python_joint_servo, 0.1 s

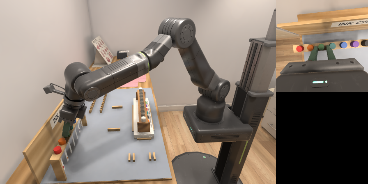R joints -32 52 49 -14 61 37, 735 288 142, 38 -1 -93, -1 -100 1, 30. Torso joints 426. Base. Camera 479 782 539, -2 -89 -46, -100 3 -3
arm.servo_j([-0.552, 0.901, 0.859, -0.236, 1.062, 0.642])
arm.gripper.move(0.030)
torso.move(0.426)
base.move(0.000, 0.000, 0.000)

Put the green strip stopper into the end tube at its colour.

arm.servo_j([-0.549, 0.916, 0.858, -0.237, 1.049, 0.643])
